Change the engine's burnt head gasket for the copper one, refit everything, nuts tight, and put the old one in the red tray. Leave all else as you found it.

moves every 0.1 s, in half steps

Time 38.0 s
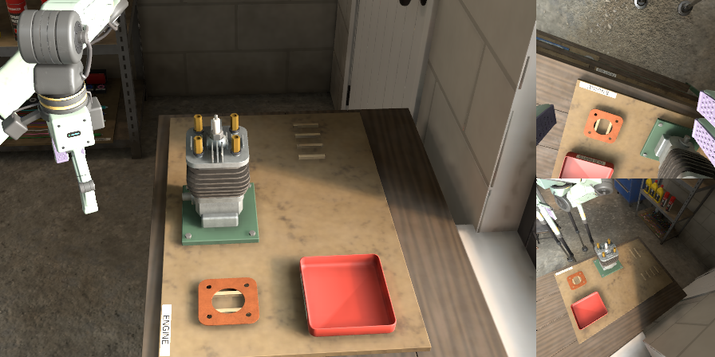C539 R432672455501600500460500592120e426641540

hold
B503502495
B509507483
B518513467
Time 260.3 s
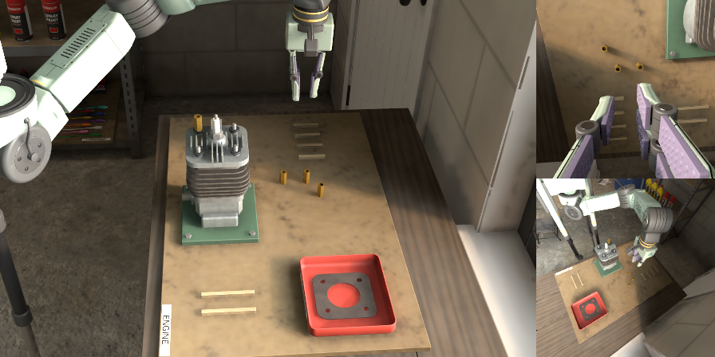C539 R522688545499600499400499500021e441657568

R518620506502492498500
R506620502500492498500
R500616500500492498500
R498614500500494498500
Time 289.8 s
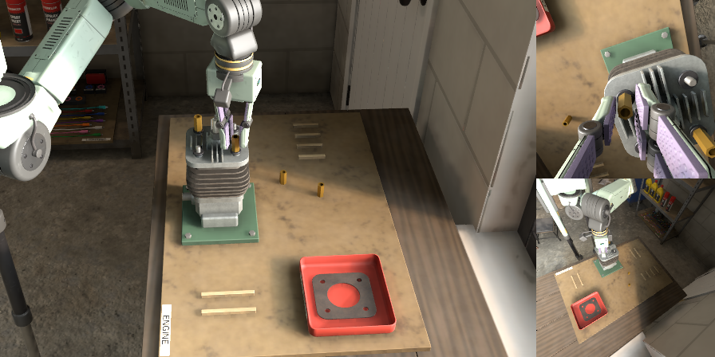C539 R489690510500600500401500514018e427649573

R500500500500388502500e504504500
R500500500500386500500e500498500
R500500500500386500500e498498500
R500500500500386500500e502504500
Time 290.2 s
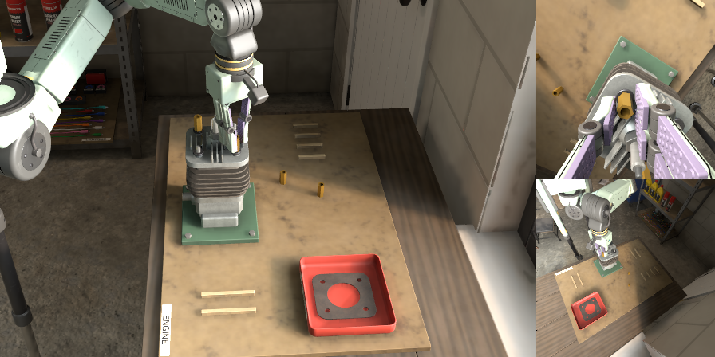C539 R489690510500600500417500444018e427648573

R500500500500384500500e500500500
R500500500500386500500e498496500
R500500500500386500500e502502500
R500500500500384502500e502504500
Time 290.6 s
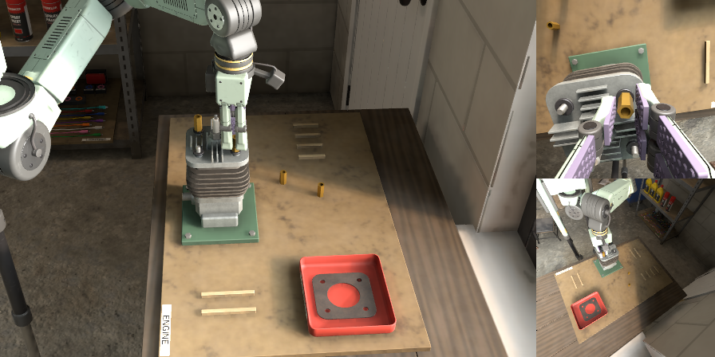C539 R488690510500600500501500400018e427649573

R500500500500386502500e498496498
R500500500500386500500e500498500
R500500500500384500500e502504502
R500500500500384500500e498498500
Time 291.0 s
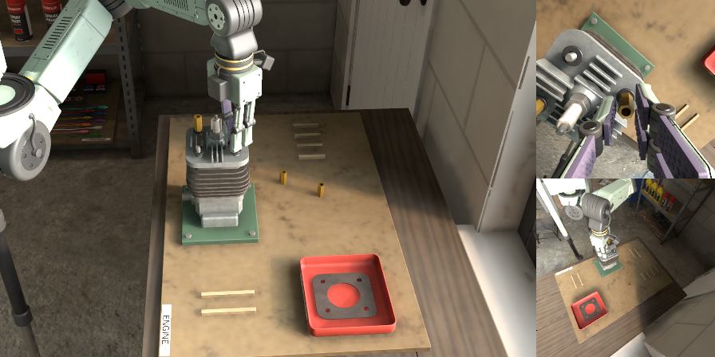C539 R489690510500600500577500436018e427649573

R500500500500394500500e500502500
R500500500500434500500
hold
R500500500
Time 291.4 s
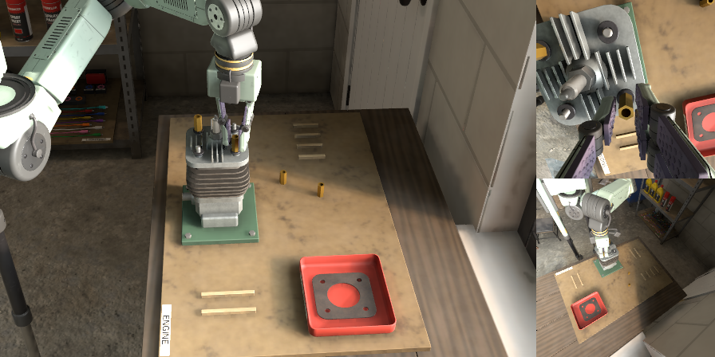C539 R489690510500600500598500482018e426648573

R500500500500500500500
hold
R500500500500500500482
R500500500500504500500
R500500500500514500500
R500500500500546500500e518528506
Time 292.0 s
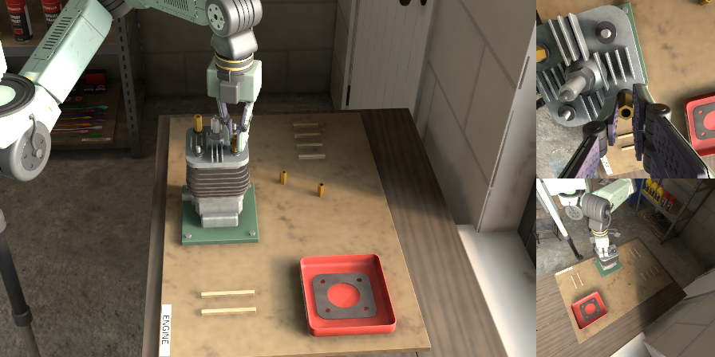C539 R489690510500600500597500477013e427649573

R500500500500580500500
R500500498500596500500
R500500498500596500500e516526504
R500500498500598500500e508514502
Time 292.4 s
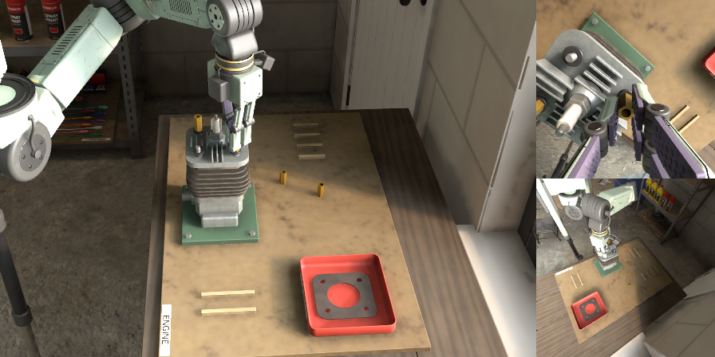C539 R489690510500600500563500422012e432657575

R500500498498598500500e498498500
R498500498498598500500
R498500498498598500500e500502502
R498500498498598500500e498496500
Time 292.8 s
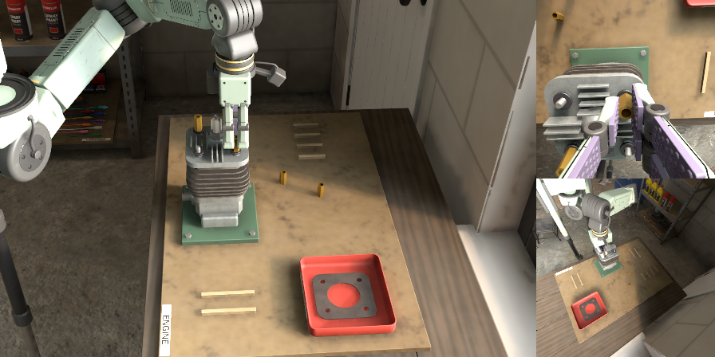C539 R489690510500600500503500400011e432658575

R498500498500596500500e496496500
R498500498500598500500e502504500
R498500498498598500500e500504502
R498500500498598500500e498496500
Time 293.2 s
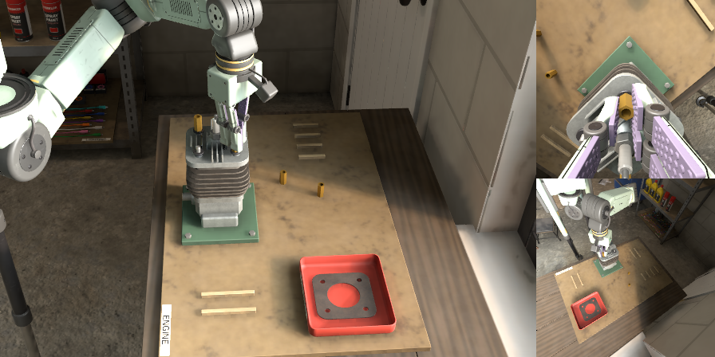C539 R489690510500600500428500431011e432658575

R498500500500598500500e500500500
R498500500500598500500e498498500
R498500500500596500500e502504500
R498500500500596500500e500500500
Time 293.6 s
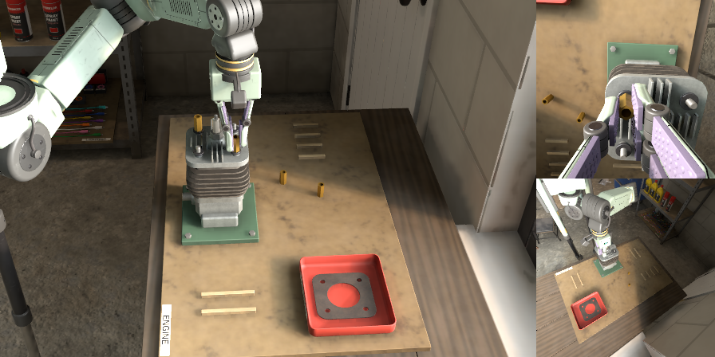C539 R489690510500600500400500499011e432658575

R498500500500594500500e500502500
R498500500500580500500e496494500
R498500500500562500500e496494500
R498500500500554500500
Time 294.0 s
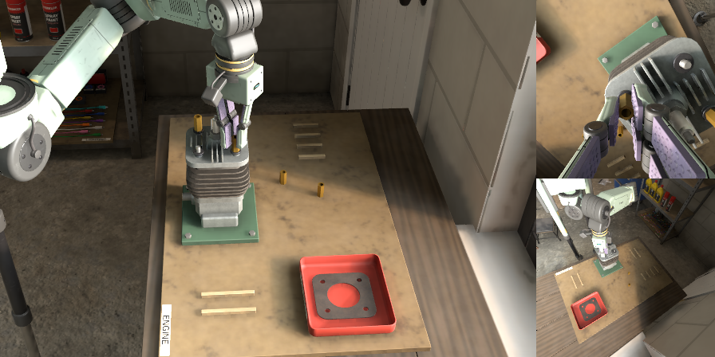C539 R489690510500600500417500555011e432657575

R498500500500554500500e502504500
R498500500500554500500e494492500
R498500500500552500500
R500500500500478500500e504504500
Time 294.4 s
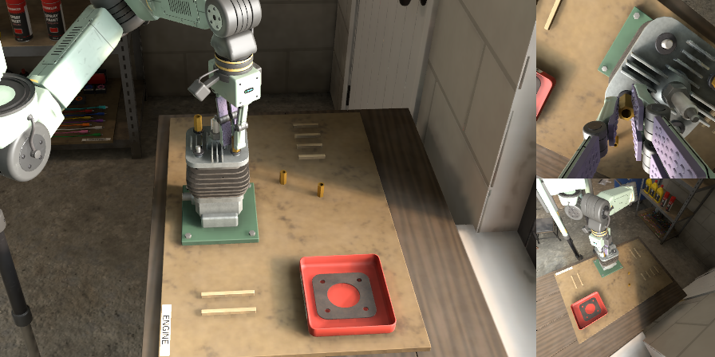C539 R489690510501600500444500583012e432658575

hold
hold
hold
hold
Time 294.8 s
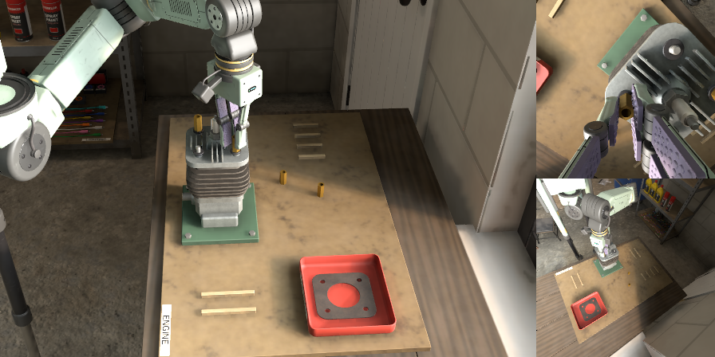C539 R489690510501600500430500571011e432658575

R498500500500512500500
R498500500500524502500
R498500500500530502500e498496498
R498500500500528502500e488480498
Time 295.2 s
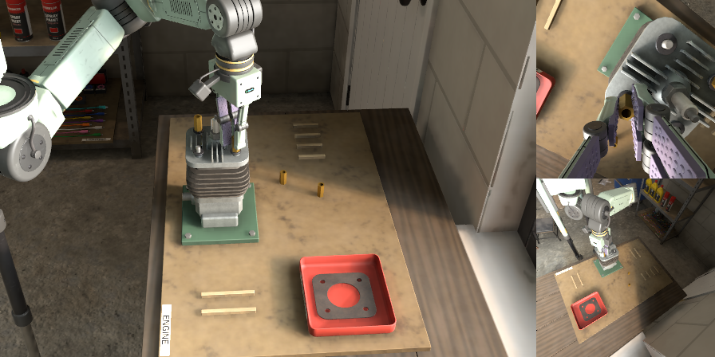C539 R489690510500600500442500582012e432658575

R498500502500518500500
hold
hold
R500500500500502502510
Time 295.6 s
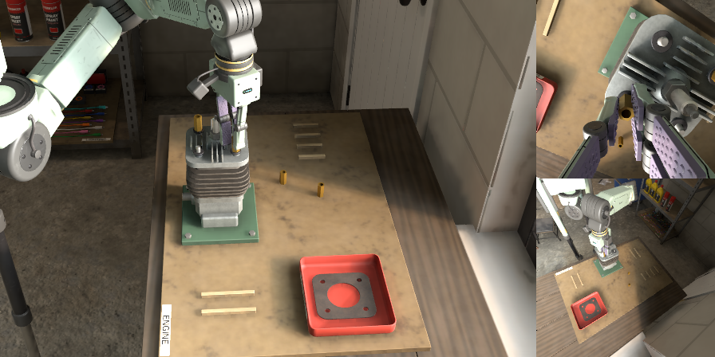C539 R489690510500600500446500584012e431656575

R500500502500502502509
hold
hold
R500496500
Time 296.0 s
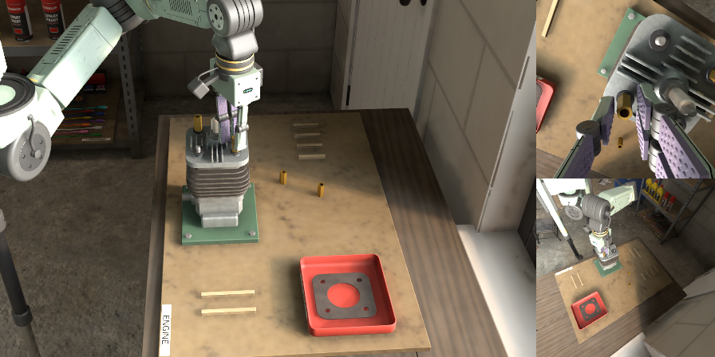C539 R488690510499600500447500585021e431656575

R500478498
R502462500500496500500
R518460510500482500500
R540468522500464500500
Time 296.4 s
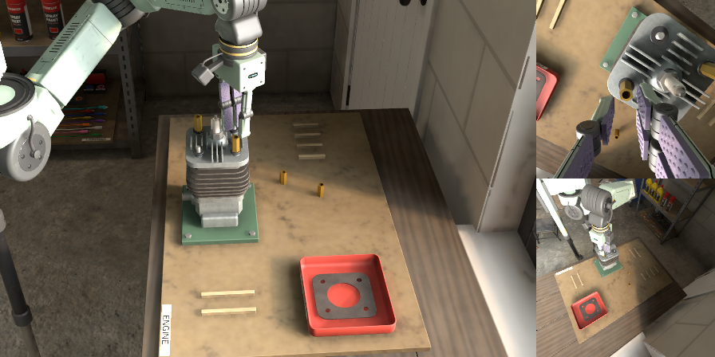C539 R491682512499600500439500579021e432653573

R570484537500448500500
R595494549502436500500
R607500557502432500500
R605506557502432498500
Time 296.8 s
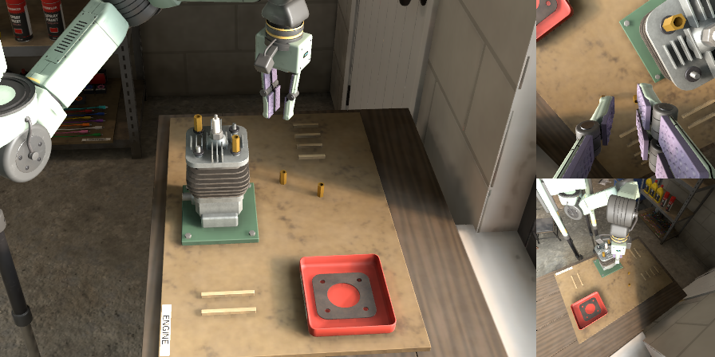C539 R512681523498600500409499542021e437649567

R603524555502422498500
R595548551502414498500
R570578537502412498500
R548604525502412498500
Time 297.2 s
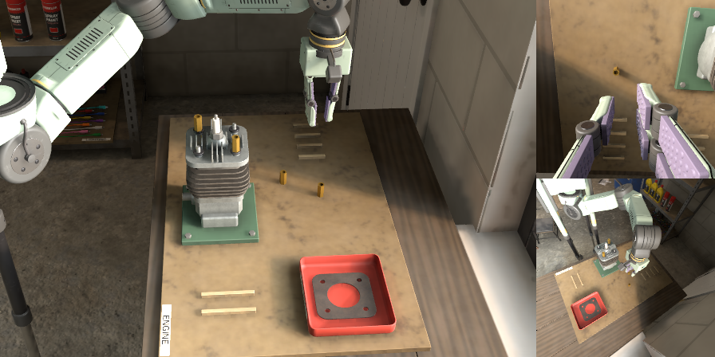C539 R529694533499600500402499479021e446652561

R528618516502416498500e504532514
R512620506502426498500
R502620502502430498500
R498612498500438498500
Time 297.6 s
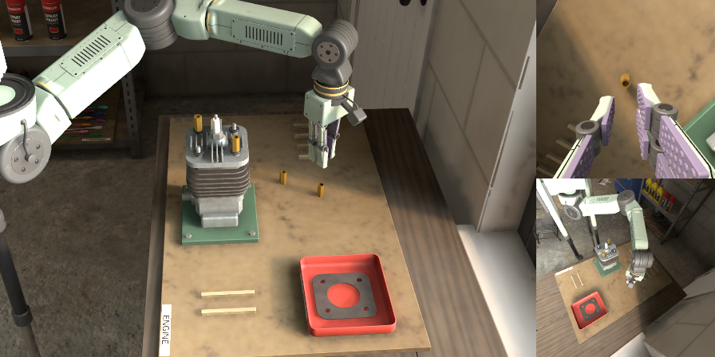C539 R532717534499600501425500434021e448660564

R498584498500460498500
R500552500500482498500
R500524500500494500500
R498508500500498500500
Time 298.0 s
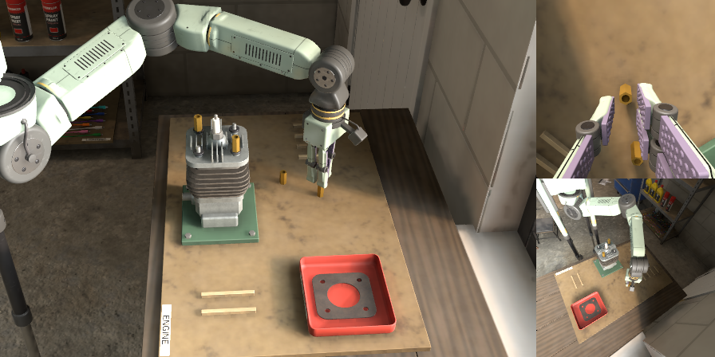C539 R532730534500600500439500420021e448665566

hold
hold
hold
hold
R502500500500534500500
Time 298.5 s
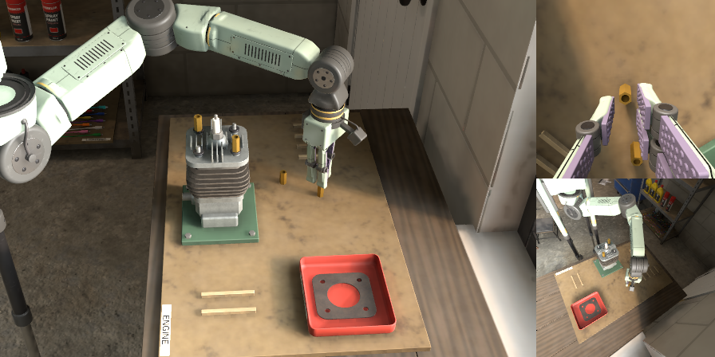C539 R532730534500600500440500420021e448665566

R502500500500570500500
R500500498498592500500
R498500498498602500500
R500500500500596500500
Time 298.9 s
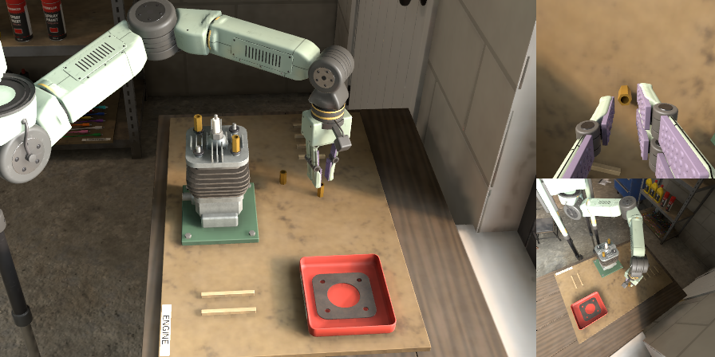C539 R532730534500600500404500473021e448668567

R500500500500576500500
R500502500500544500500
hold
hold
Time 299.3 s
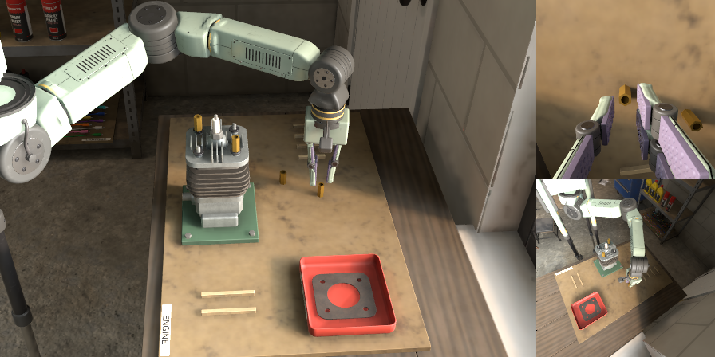C539 R532730534500600500400500509021e448669568

R500514500500500500500
R500528500
R500536500
R500532500
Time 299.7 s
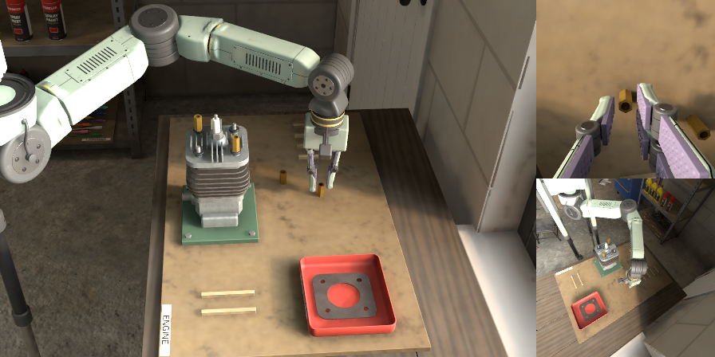C539 R532735534500600500400500510021e448672568

R500518500
hold
R500500500
hold
R500500500500500500479
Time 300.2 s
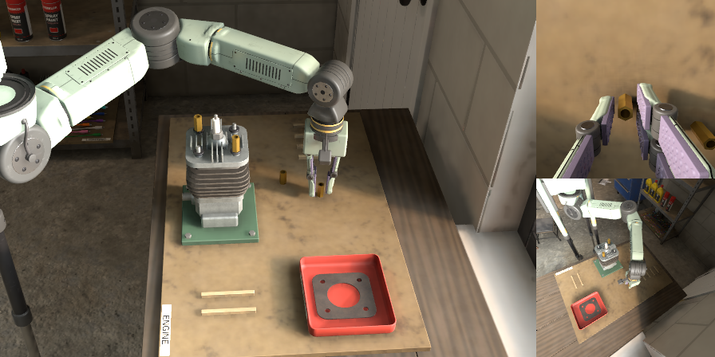C539 R532737534500600500400500510021e449673568

hold
hold
hold
hold
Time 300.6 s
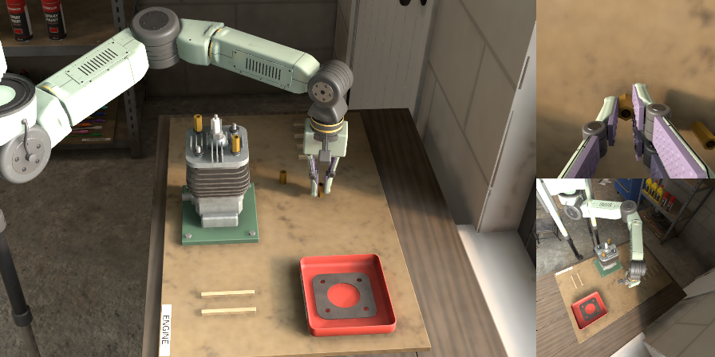C539 R532737534500600500400500510013e449673568

hold
R500496500
R500478500
R500456502500496500500
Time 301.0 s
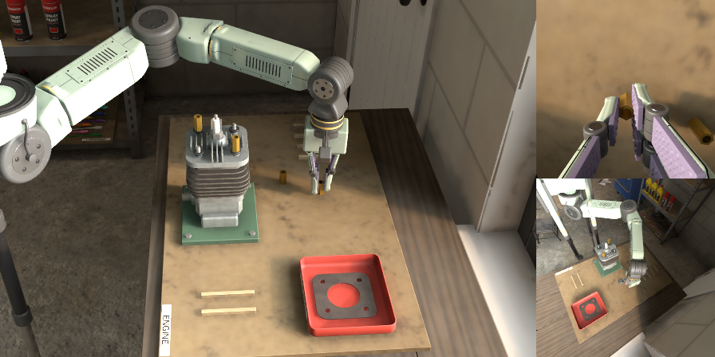C539 R532734534500600500400500509011e448672568

R500430502500468500500
R500414500500436500500
R502406500500412500500
R500406500500398502500
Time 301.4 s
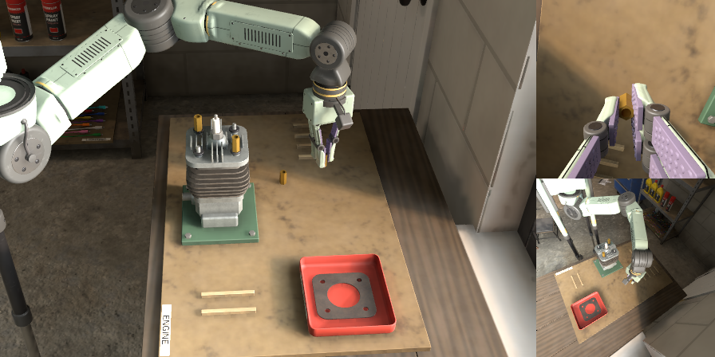C539 R532715534500600500410500457011e447662566

R498408498500392502500
R498410498500392500500e498460480
R492416500500392500500e494464484
R486424500500392502500e492468488
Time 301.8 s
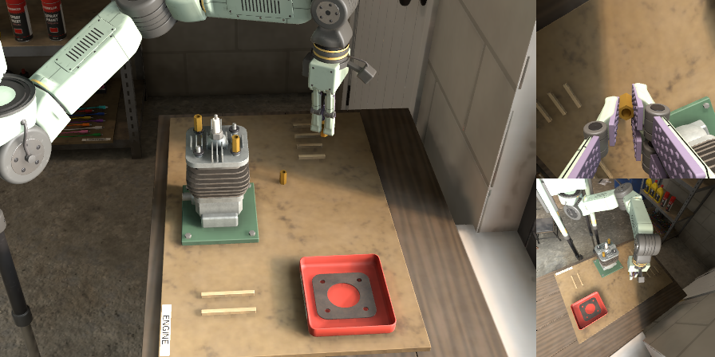C539 R531696534500600500470500405011e446652561

R476430496502390502500e486472494
R466440496502388502500e484482504
R454454495500390502500e470484516
R442466493500390500500e460486524
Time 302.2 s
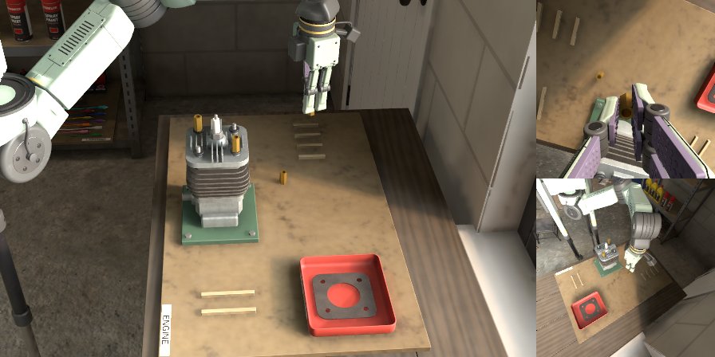C539 R524685533500600500540500409011e442647562

R428478489500390502500e444478529
R422490487498396502500e438478531
R416496487498396502500e434482531
R416500489498400502500e438494531
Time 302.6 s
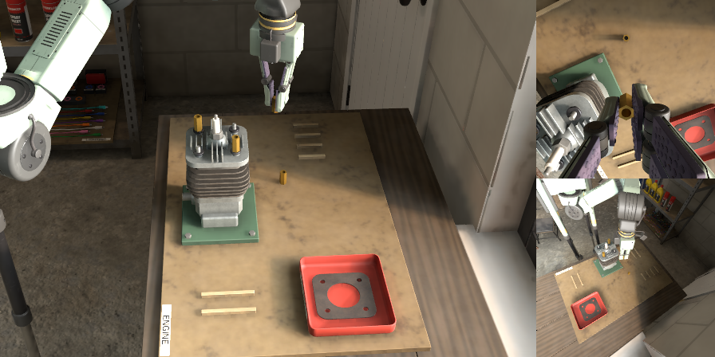C539 R504682530501600500597499476011e428642569

R416502489500400502500e450514537
R418504489500398504500e448508531
R434514491498408502500e456508525
R458524492498430502500e474516520
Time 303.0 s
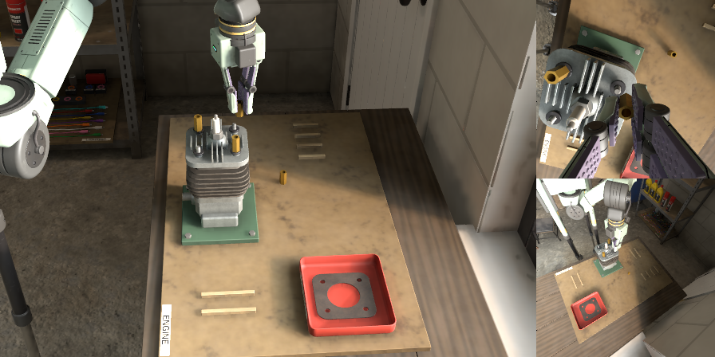C539 R489684527501600501590499544011e416644575

R482524496498458502500e494518512
R496512498e500510504
Re502504502
R500500500500500500500
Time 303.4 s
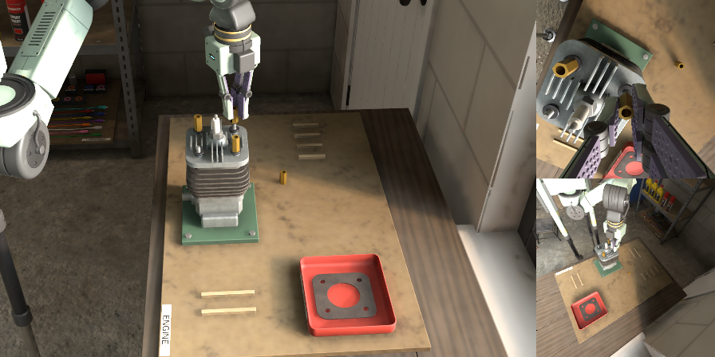C539 R487686527500600500583500555011e415646577

R500500500
hold
R500502500
R500504500
R500506500
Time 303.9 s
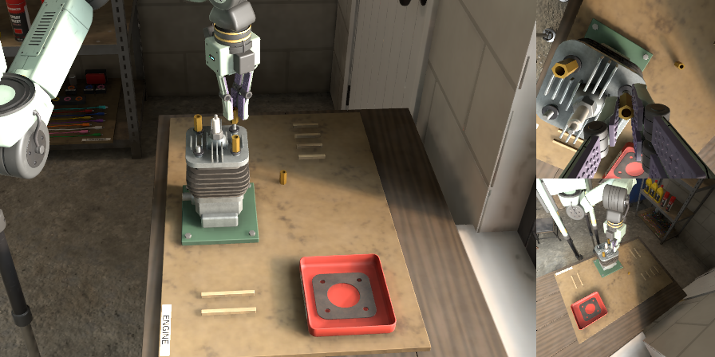C539 R487686527500600500583500555011e415646577

R500508500
R500510500
R500510500
R500508500
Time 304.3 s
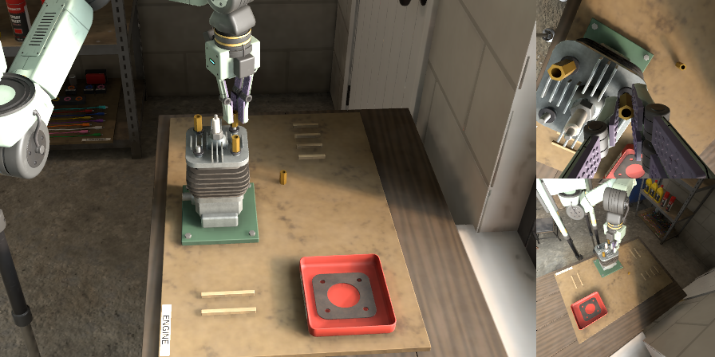C539 R487688527500600500583500555011e415647578

hold
hold
R500500500500546500500
R500500500500592500500
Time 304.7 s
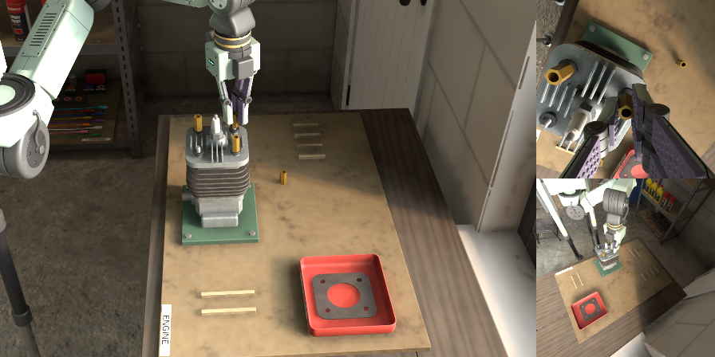C539 R487689527500600500591500542011e416649578

R500500500500606500500e530554514
R500500500498610500500e526548512
R500500500498608500500e512520504
R500500500498610498500e500502500
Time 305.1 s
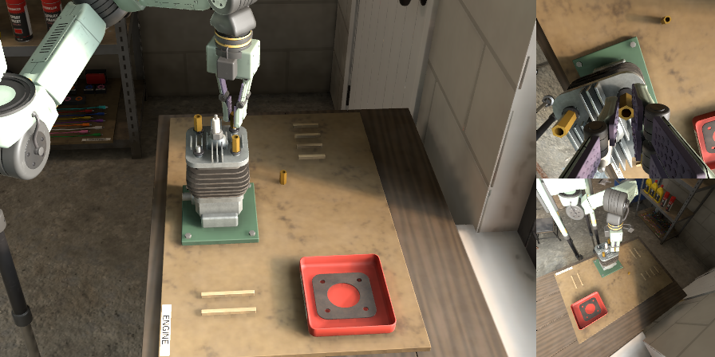C539 R487689527500600500593500463011e421657580

R500500500498608498500e502504500
R500500500498608498500e500500500
R500500500498608498500e496492498
R500500500498610498500e500500500
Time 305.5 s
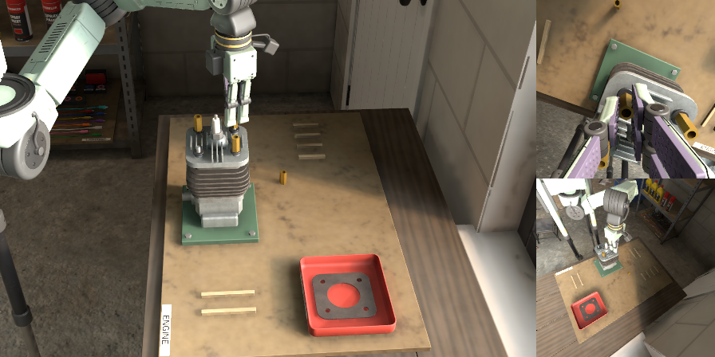C539 R487689527500600500535500406011e420657580

R500500500498608498500e498498500
R500500498498608498500e500502500
R500500498498608498500e502504500
R500500500498610498500e500500500
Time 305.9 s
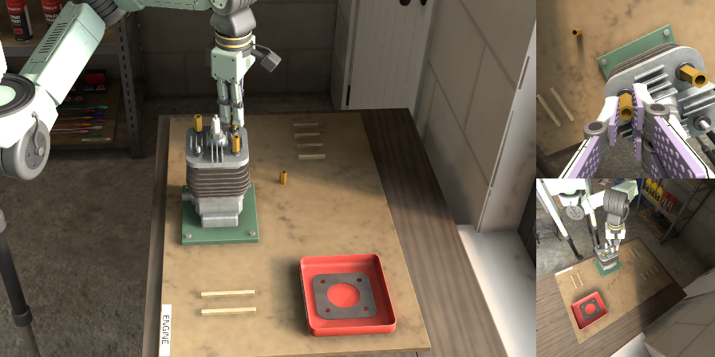C539 R488689527500600500455500411011e420657580

R498500500500610498500e504504500
R498500500500610498500e500500500
R498500500498608500500e502502500
R498500500500610500500e502502500
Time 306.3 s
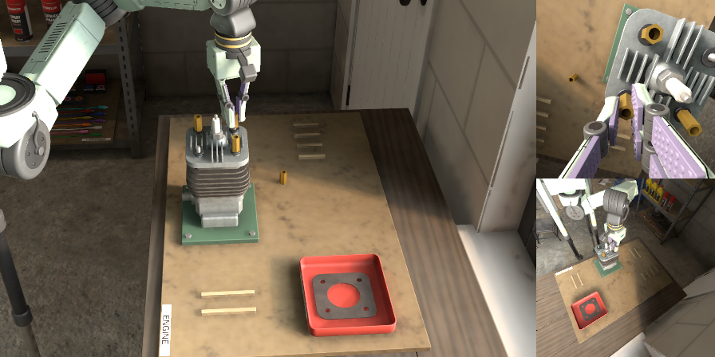C539 R488689527500600500404500473011e420657581

R498500500500610500500e500498498
R498498500498610500500e504504500
R498498500498610498500e500500500
R498498500500610498500e502502500
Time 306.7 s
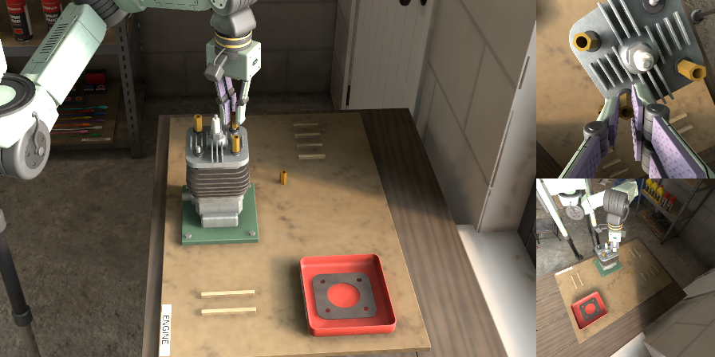C539 R488689527500600499416500554011e420657581

R498498500500608500500e502500498
R498498500500608500500e496490498
R498498500500608498500e502502500
R500498502500610498500e502504500
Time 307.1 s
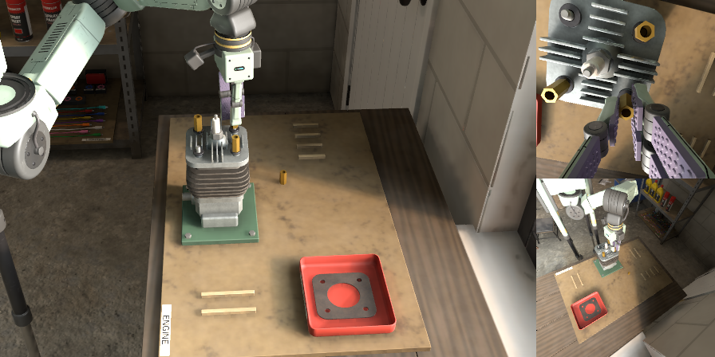C539 R487689527500600500483500598011e421658581

R500498502500610500500e508512502
R500498500500602498500
R500498500500562498500
R500498500500522500500
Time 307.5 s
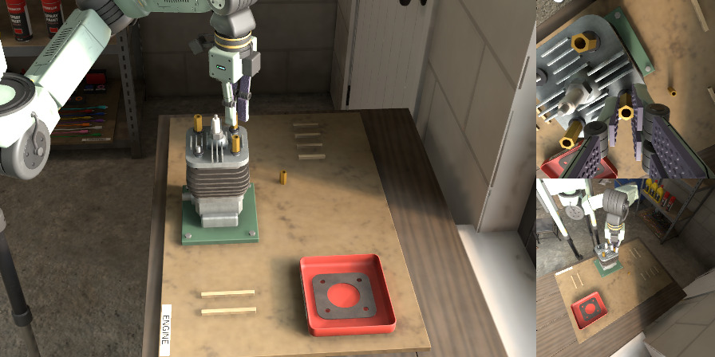C539 R487689527500600500549500587011e423662581

hold
hold
R500498502500496500510
R500498502500486500508
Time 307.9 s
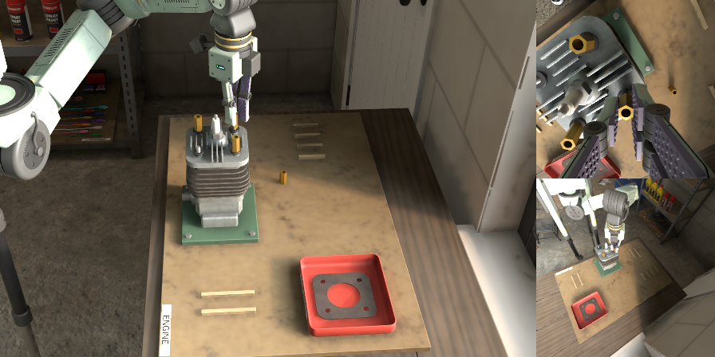C539 R487689527500600500548500588014e423662581

R500498500500446500500
R500500500500406500500e474456492
R500500500500390500500
R500500500500388500500
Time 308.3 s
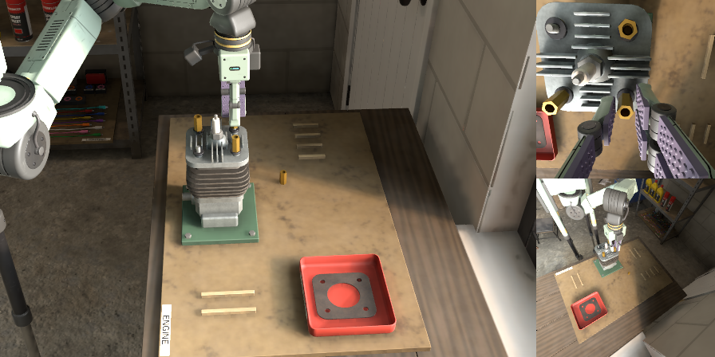C539 R487689527500600500491500600019e419654580

R500500500500388502500
R500500500500388502500e488476492
R500500500500386500500e498498500
R500500500500388500500e502508504
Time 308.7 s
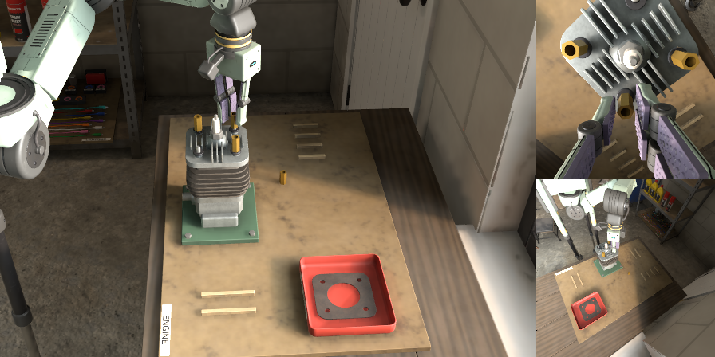C539 R488689527500600500413500549019e416649578

R500500500500384500500e500502500
R500500498500388500500e500500500
R500500500500386500500e502504502
R500500500500386502500e502502500
